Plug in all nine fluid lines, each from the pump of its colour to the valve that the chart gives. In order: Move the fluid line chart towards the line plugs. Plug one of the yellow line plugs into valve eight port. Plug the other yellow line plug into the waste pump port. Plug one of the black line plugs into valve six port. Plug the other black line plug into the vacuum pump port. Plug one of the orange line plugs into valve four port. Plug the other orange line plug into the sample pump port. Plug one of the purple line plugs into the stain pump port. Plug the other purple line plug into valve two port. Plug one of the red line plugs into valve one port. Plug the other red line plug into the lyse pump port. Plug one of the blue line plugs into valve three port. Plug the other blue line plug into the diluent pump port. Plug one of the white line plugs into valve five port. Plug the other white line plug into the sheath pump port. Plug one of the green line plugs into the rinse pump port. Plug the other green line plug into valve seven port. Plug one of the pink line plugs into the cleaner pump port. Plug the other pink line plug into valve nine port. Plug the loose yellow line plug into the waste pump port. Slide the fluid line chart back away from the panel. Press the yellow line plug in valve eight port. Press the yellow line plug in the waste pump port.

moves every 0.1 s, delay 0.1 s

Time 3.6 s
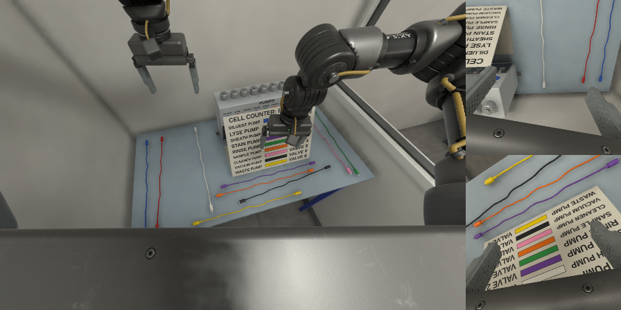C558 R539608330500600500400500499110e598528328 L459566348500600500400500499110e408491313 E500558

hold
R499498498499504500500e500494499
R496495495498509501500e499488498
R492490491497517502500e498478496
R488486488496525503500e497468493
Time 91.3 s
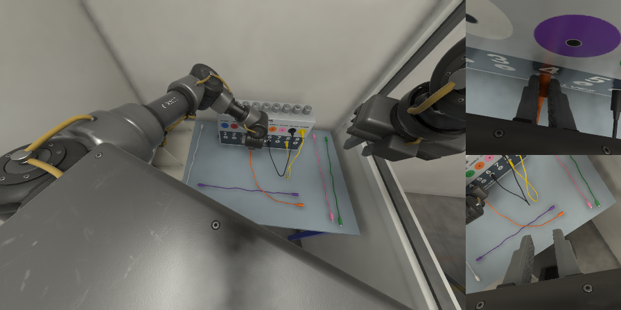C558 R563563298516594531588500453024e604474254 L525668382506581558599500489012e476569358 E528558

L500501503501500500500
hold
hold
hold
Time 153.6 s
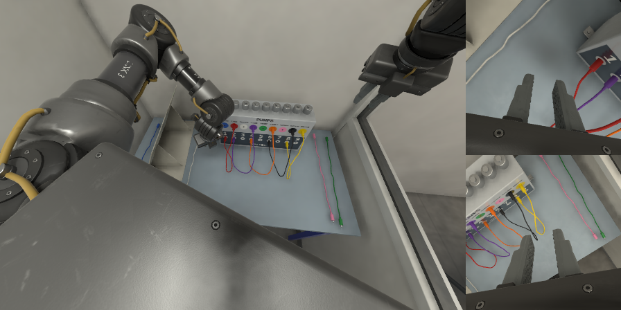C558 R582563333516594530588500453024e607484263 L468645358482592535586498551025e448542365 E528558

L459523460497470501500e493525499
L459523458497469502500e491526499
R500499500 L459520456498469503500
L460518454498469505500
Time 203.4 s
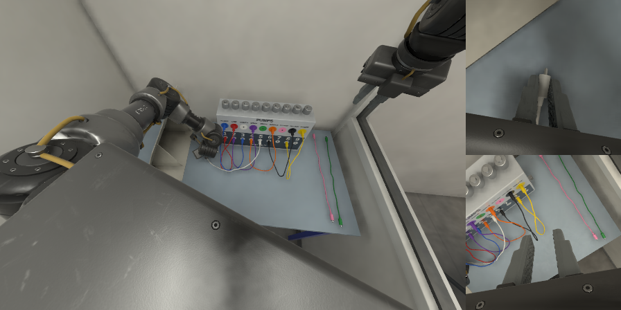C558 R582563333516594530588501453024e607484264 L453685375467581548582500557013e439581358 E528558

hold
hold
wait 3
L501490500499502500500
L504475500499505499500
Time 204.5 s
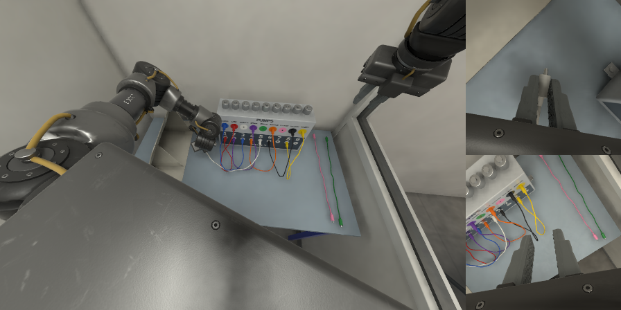C558 R582563333516594530588500453024e607484263 L458667375476584550589498545013e434570361 E528558

L536439500496519498500e506444508
L541443499496519498500e510446506
L548450497498518500500e529451504
L555459494500517501500e543460501
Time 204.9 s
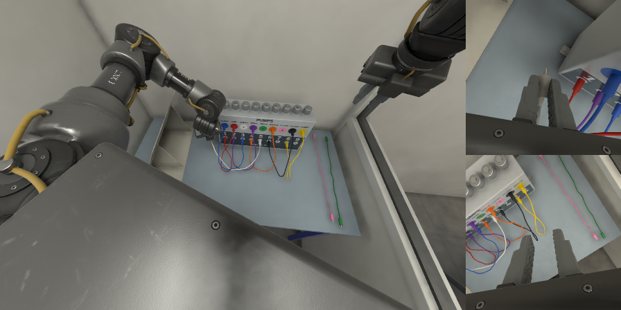C558 R582563333516594530588500453024e607484263 L472644375492587549598497521013e435549364 E528558

L563473492502516501500e558471498
L568488493503515501500e565482494
L564505498504513501500e562498492
L556519504505510501500e550517492
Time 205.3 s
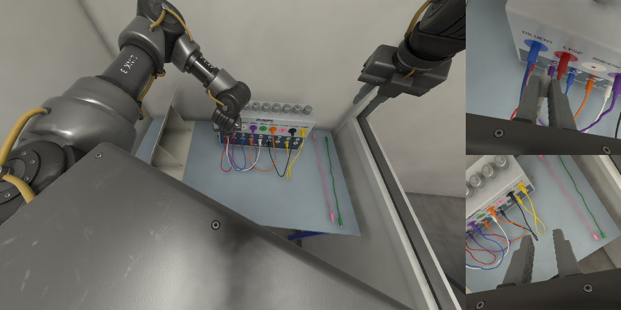C558 R582563333516594530588500453024e607485264 L497635373501585553600499500013e456537364 E528558

L538525509505507500500e525530495
L522522513504505499500
L507514510503503499500
L501506505
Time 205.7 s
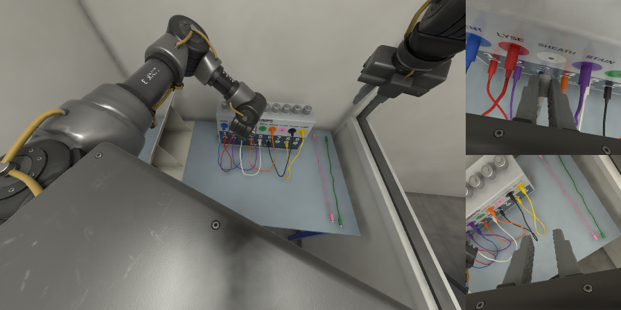C558 R582564333516594530588501453024e607484263 L511643376505582557600500490013e469545361 E528558

hold
hold
hold
hold
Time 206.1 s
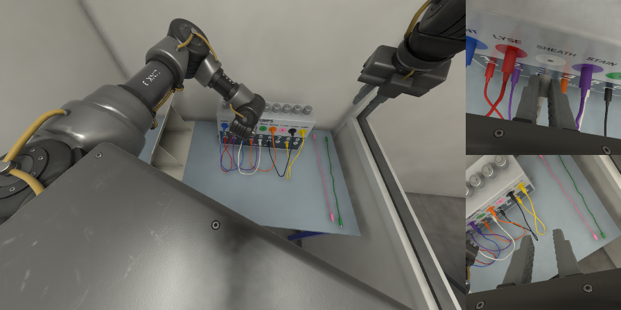C558 R582563333516594530588501453024e607484264 L511644377506581558599500490013e469546362 E528558

hold
hold
L500501500
hold
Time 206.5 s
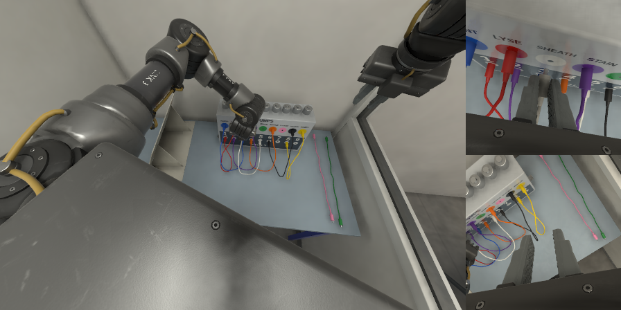C558 R582563333516594530588500453024e607484263 L511644377506581558599500490013e469547362 E528558

hold
hold
hold
L500499501
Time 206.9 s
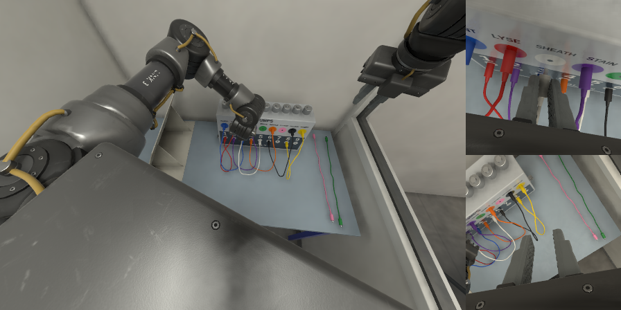C558 R582563333516594530588501453024e607484264 L511645377506581558599500490013e469547362 E528558

L502499503
L503499505
L502499505
L501500505
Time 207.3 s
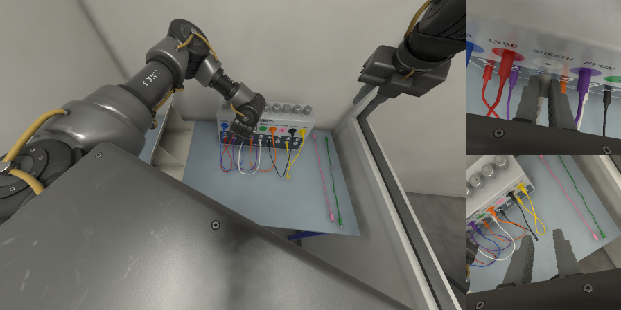C558 R582563333516594530588500453024e607484264 L512644378506581558599500490013e469547362 E528558

L500500506
L500500506
L500500507
L500500508
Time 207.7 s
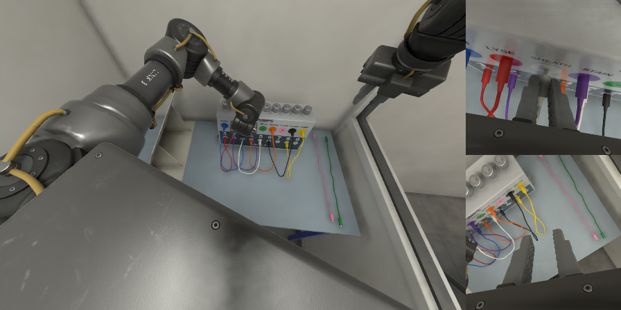C558 R582563333516594530588501453024e607484264 L512644380506581558599500490013e468547362 E528558

L500500509
L500500510
L501500512
L501500514
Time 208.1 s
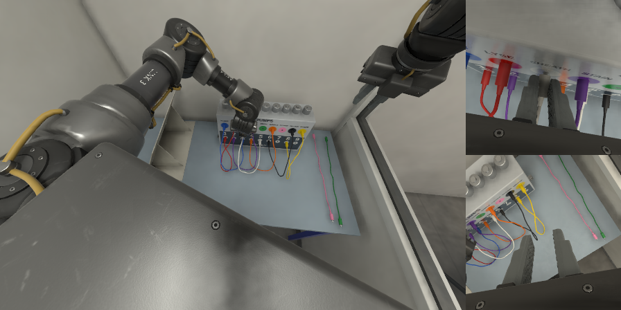C558 R582563333516594530588501453024e607485264 L512644382506582557599500489013e466546363 E528558

L501500514
L500501502500500500500
L500501502501500500500
hold
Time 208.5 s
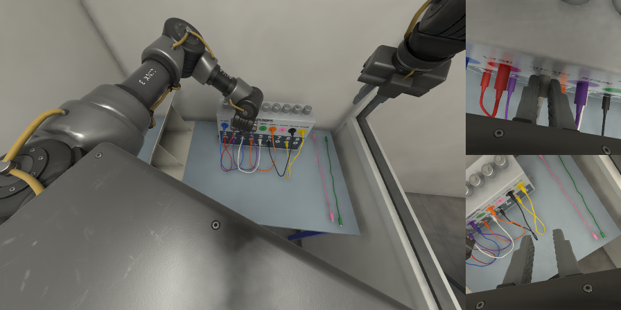C558 R582563333516594530588501453024e607484264 L512644383506582556599500489013e466546363 E528558

hold
hold
hold
L500500501502499499500
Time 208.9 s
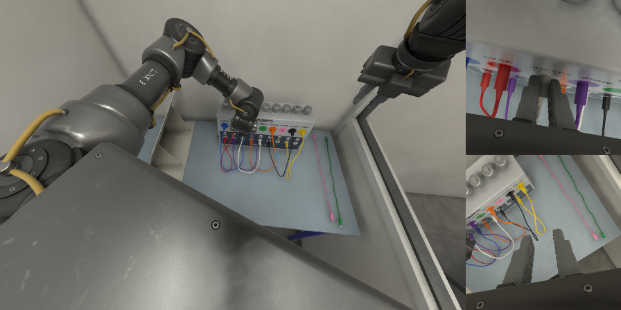C558 R582563333516594530588501453024e607485264 L512644382506582557599500489013e466546363 E528558

L500500499
L500500498
hold
hold
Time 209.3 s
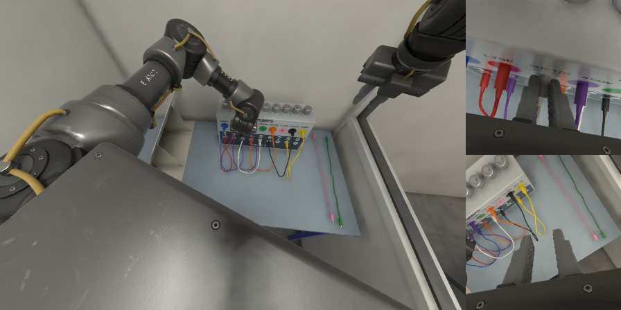C558 R582564333516594530588500453024e607484263 L512644381506581558600499490013e467547362 E528558

L500499498500500500512
hold
hold
hold
R500501499500501500500 L500499499
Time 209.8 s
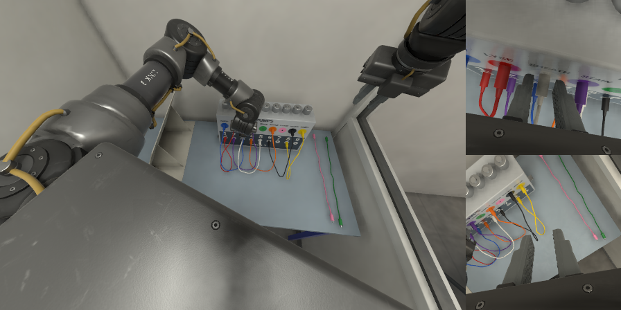C558 R582563333516594530588500453024e607484263 L512644381506581558600499490025e467547362 E528558

R504506499501505500500 L499494495
R509514497501510499500 L497486490499500500500
R517526494502518498500 L491474489496499501500
R522536491502526497500e494507512 L482462492492497501500
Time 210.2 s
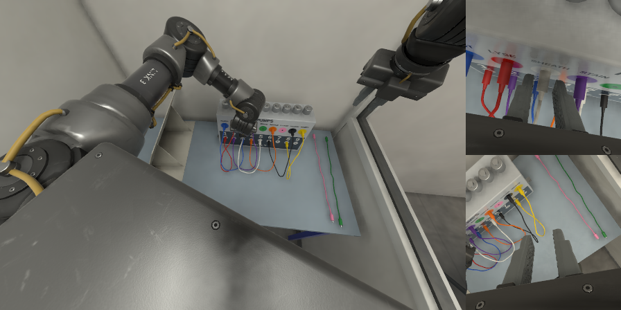C558 R584566332518594530585501447024e608486264 L512642379506581558600499490025e467545362 E528558

R524542489503531497500e491509516 L469452499490493501500
R523542488502532496500 L459447505489490501500
R522544486501532497500 L453445511489488500500e447446495
R522544485501533497500 L455448514489488500500e448449490
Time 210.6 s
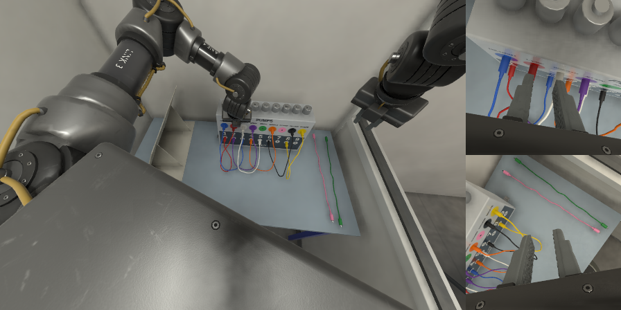C558 R593581328532592523559500419024e605490271 L501624378501587549600500498025e454530363 E528558

R522546483501533498500e491523523 L464457513490490499500e455462489
R520546481500533498500e491524522 L475470508492493500500
R518546480500534498500e496530521 L486483505496496500500
R516547479500534498500e503539520
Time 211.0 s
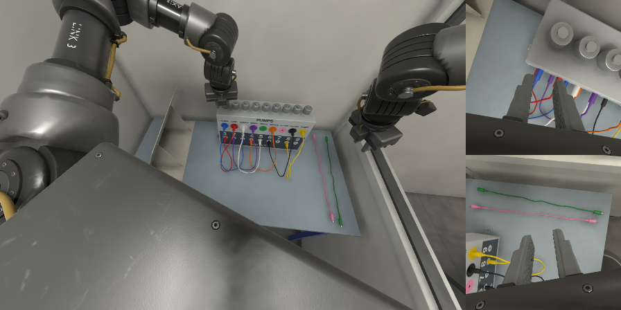C558 R601599322542591507518499402024e603500280 L487608383497593537599499511025e436515360 E528558

R515548479500534499500e507541516
R515548479500534499500e509542513
R513548478500534500500e511543509
R511548477500534499500
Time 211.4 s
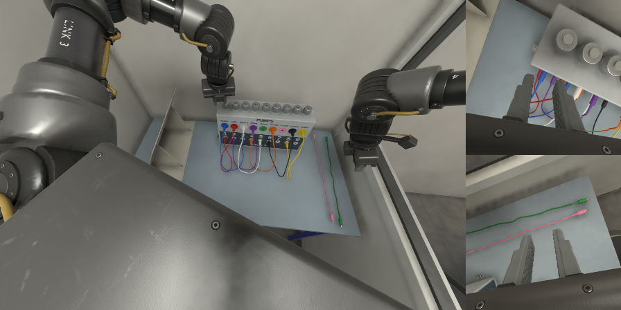C558 R607618314542590487471499404024e606516286 L486606383496593536599499513025e435514359 E528558

R510548477500533499500
R510548476499533499500
R511548477499533499500
R511549476498534499511
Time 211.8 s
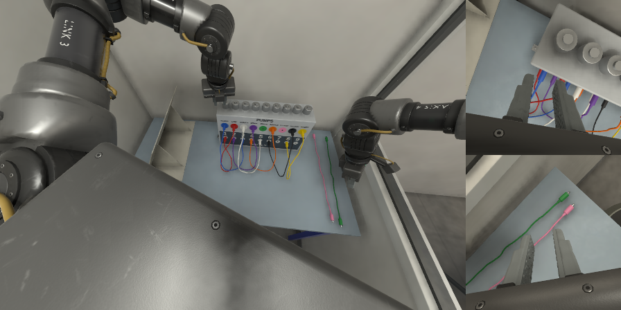C558 R612637305533589469432499427024e611534288 L486606383496593536599499513025e435514359 E528558

R511548476497534499500
R510547476497534499500
R509546475496533499500
R508545474495533499500e503544490
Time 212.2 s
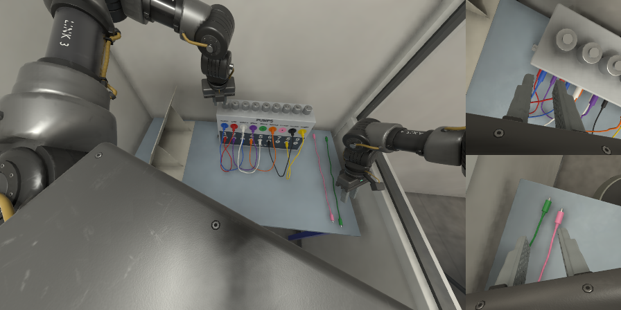C558 R616656296516587454406499466035e615553285 L486606383496593536599499513025e435514359 E528558

R507542475494531499500
R506536478495527499500
R504526483496519499500
R503515489498512500500
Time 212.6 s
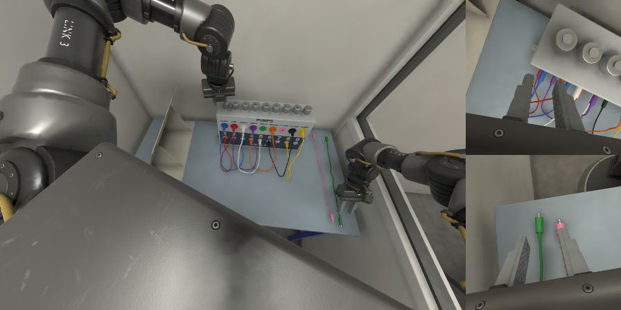C558 R619673286495583445400499508035e615570281 L486606383496593536599499513025e435514359 E528558

R501506496499505500500
hold
R499500501
hold
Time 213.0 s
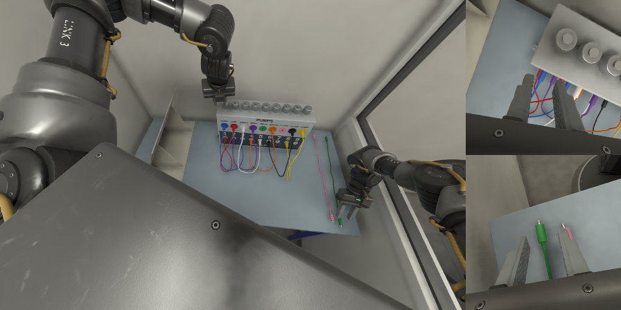C558 R619677283489582444402500519035e614575280 L486606383496593536599499513025e435514359 E528558

hold
R501507495500500500486
R502513492
R502517490
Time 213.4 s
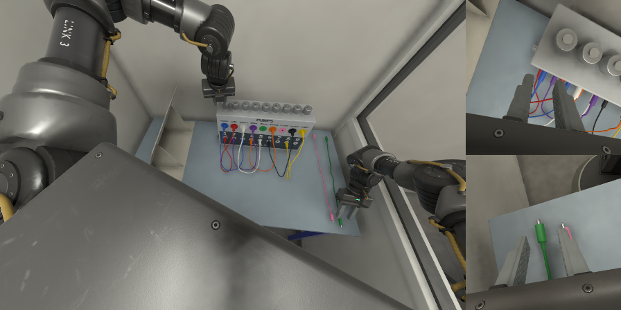C558 R619677283489582444402500518035e614576280 L486606383496593536599499513025e435514359 E528558

R502515494
R501512497
R500509499
R500506500
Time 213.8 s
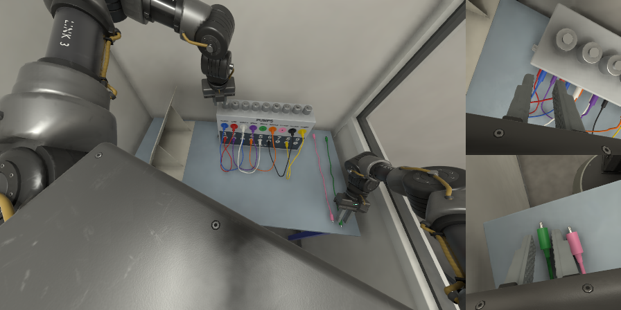C558 R620683280489582444402500518021e612581279 L486606383496593536599499513025e435514359 E528558

R500505500
hold
hold
hold
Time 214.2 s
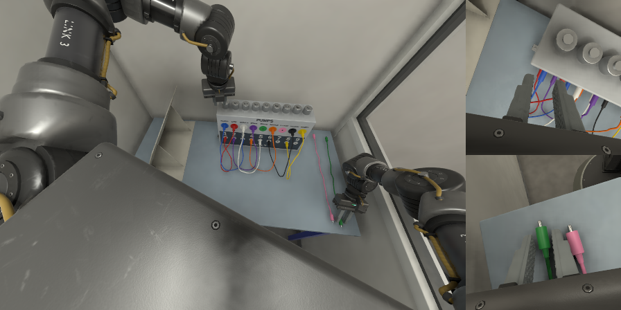C558 R620685280489582444402500518022e611583279 L486606383496593536599499513025e435514359 E528558

R500502500500501500478
hold
hold
R500502499
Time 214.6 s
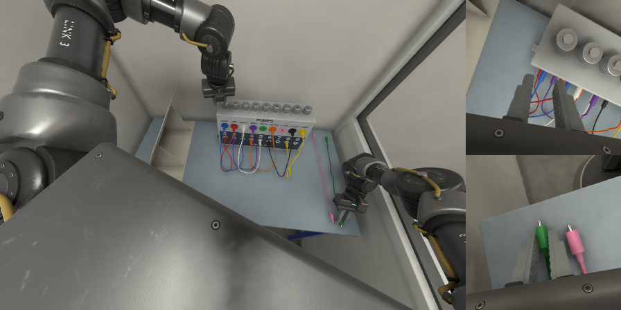C558 R620685280489582444402500519013e611583279 L486606383496593536599499513025e435514359 E528558

hold
hold
R500494500501494500500
R500484501501488500500
R499470505502479501500
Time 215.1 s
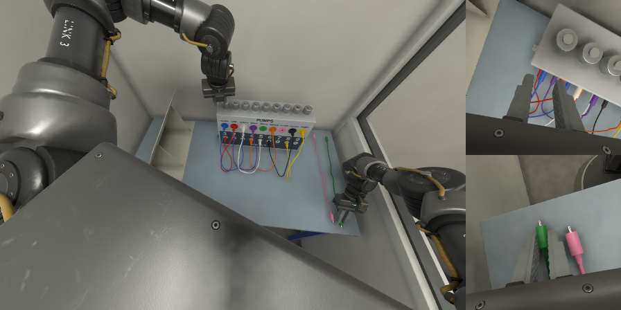C558 R620684280492582444401500515012e612582279 L486606383496593536599499513025e435514359 E528558

R496460510502473502500
R491453516503468502500e507449511
R486452520504467502500e501448512
R482453522505467502500e496449513
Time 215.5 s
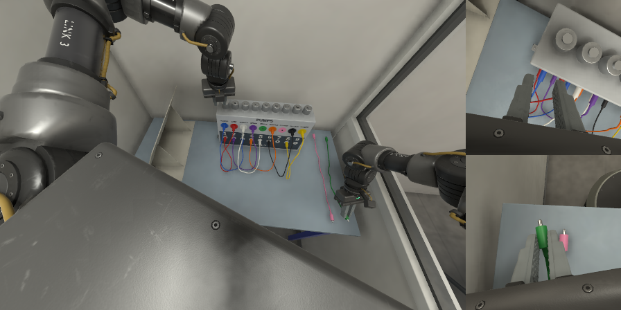C558 R618668285511585448403498477012e617566281 L486606383496593536599500513025e435514359 E528558

R479454523506468503500
R477453522506468503500
R474452522505467503500
R472453521503467502500
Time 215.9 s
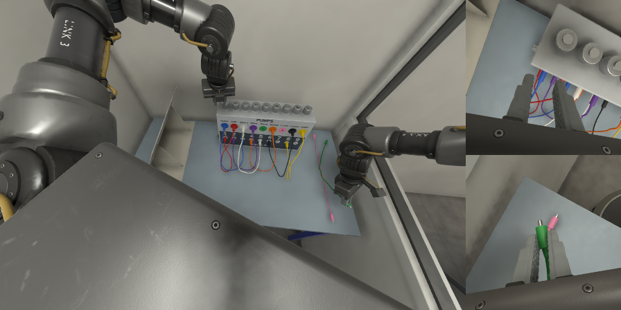C558 R609649294528589464422499437012e616546285 L486606383496593536599499513025e435514359 E528558

R471452520502467502500e479455509
R470451519501467501500e475453508
R469451518501467500500e466445507
R468452517500467499500e459446506
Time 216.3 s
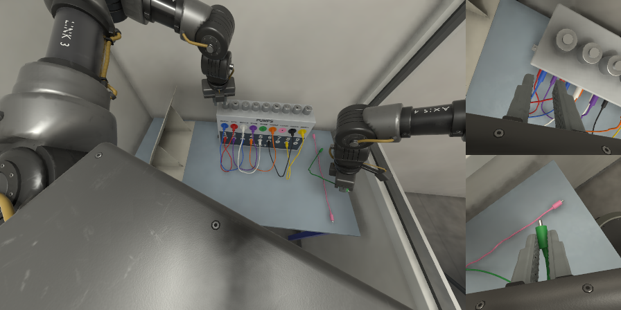C558 R598631302539591482458500409012e608528288 L486606383496593536599499513025e435514359 E528558

R466451517499467498500
R463454518499468497500
R462457521499468496500
R460462526500468496500
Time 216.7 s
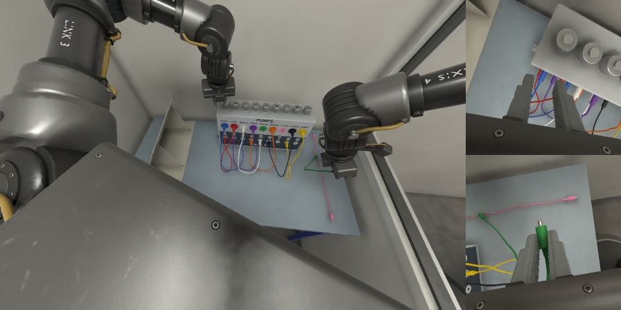C558 R584612309545589501502500400012e593509290 L486606383496593536599499513025e435514359 E528558

R458469531500468496500
R459485538501468497500e465489503
R460501544501467498500e471502508
R464516549502468499500e483519513
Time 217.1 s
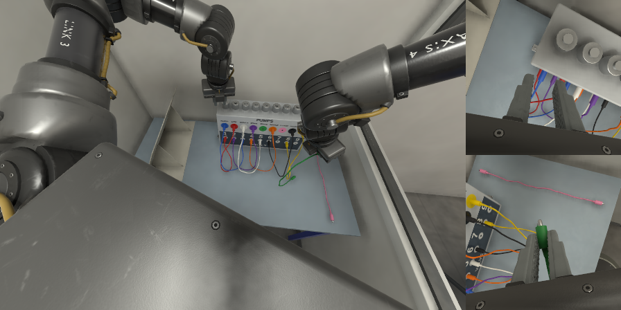C558 R568602322545587521544499410012e578499290 L486606383496593536599499513025e435514359 E528558

R466527550502469500500e493530516
R470534548503470501500e504540517
R471537547504470502500e513548517
R472539544504472502500e520556515
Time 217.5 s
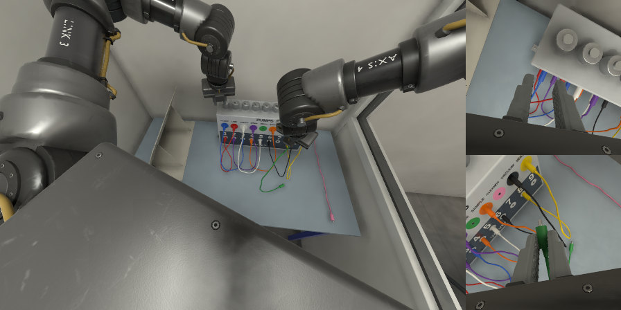C558 R555612341532586540578500437012e573509295 L486606383496593536599499513025e435514359 E528558

R473540543504474502500e517557512
R473542542504476501500e512558509
R474543543504478501500e505555507
R475544543503481500500e499558506
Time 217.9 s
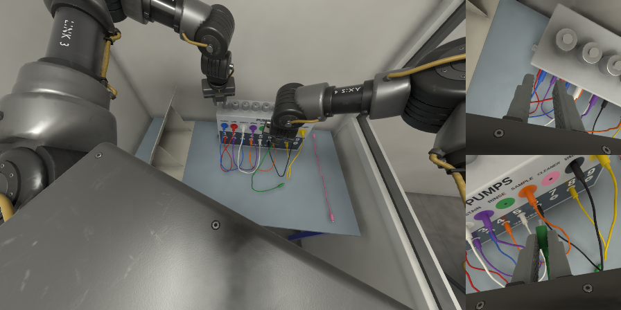C558 R543628358515584551595503468012e578531301 L486606383496593536599499513025e435514359 E528558

R480541541503483498500e495558502
R486533532503488498500e491544501
R494523522503492498500e494531499
R499510511
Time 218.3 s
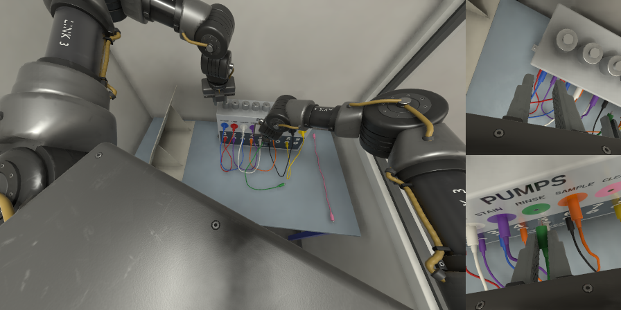C558 R536642373506583556599501488012e575551302 L486606383496593536599499513025e435514359 E528558

R501504503501499499500
hold
hold
hold
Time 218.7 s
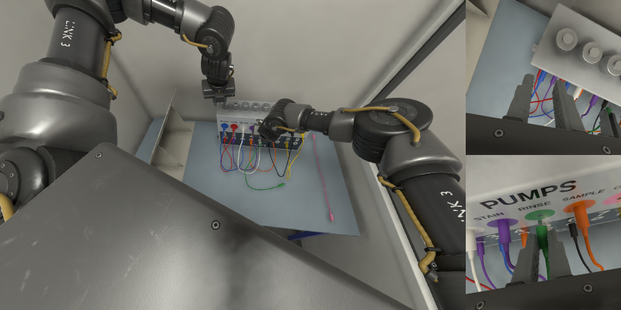C558 R535644375506582557600500490012e574556302 L486607383496593536599499513025e435515359 E528558

hold
hold
hold
hold
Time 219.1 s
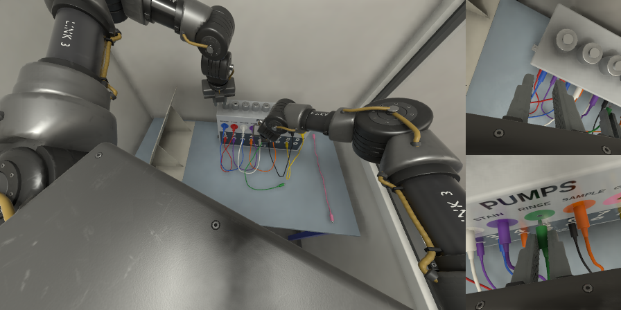C558 R536644374506582557599500490012e574556302 L486607383496593536599499513025e435515359 E528558

hold
R501501500
R501502500
R501502502
R501501504
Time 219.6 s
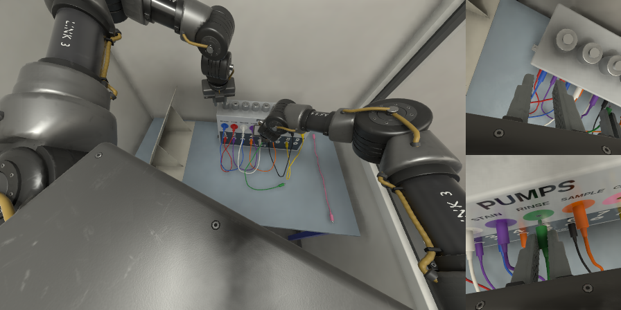C558 R536645375506582557599500490012e574556302 L486607383496593536599499513025e435515359 E528558

R501500505
R501499505
R501499506
R501500507
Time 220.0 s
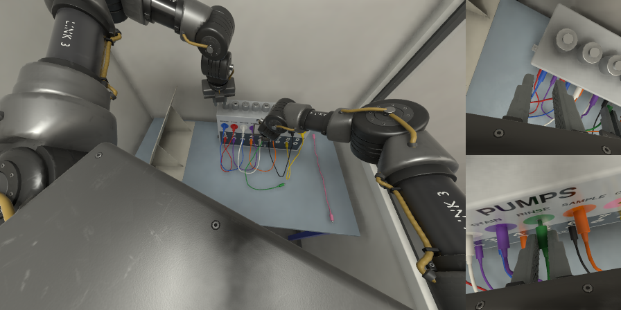C558 R536645376506582557599500490012e574556302 L486607383496593536599499513025e435515360 E528558

R501500508
R501500509e498506500
R502500511e500508499
R502500513e500509499
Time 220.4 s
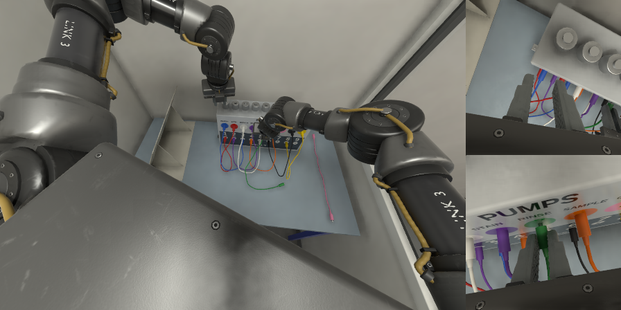C558 R536645378506583556599500490012e572557303 L486606384496593536599499513025e435514360 E528558

R502500515
R500502502500500500500
R500502499501500500500
R500502499
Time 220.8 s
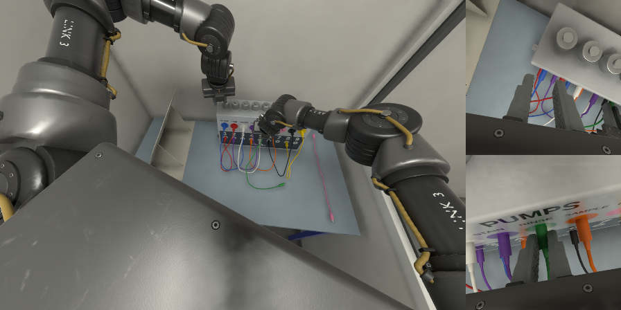C558 R536644379506583556599500490012e572558302 L486606383496593536599499513025e435514360 E528558

hold
hold
hold
R500500498
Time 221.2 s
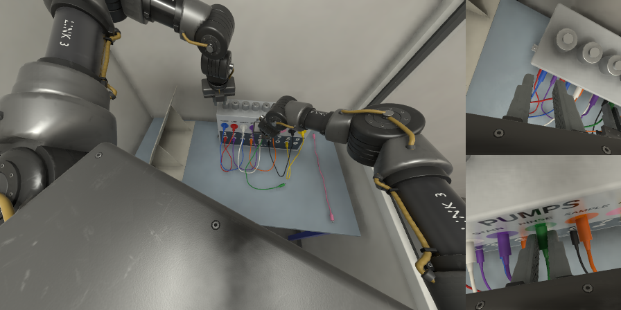C558 R536644379506582557599500490012e573558302 L486606383496593536599499513025e435514359 E528558

R500500497500500500500
R500500496
hold
hold
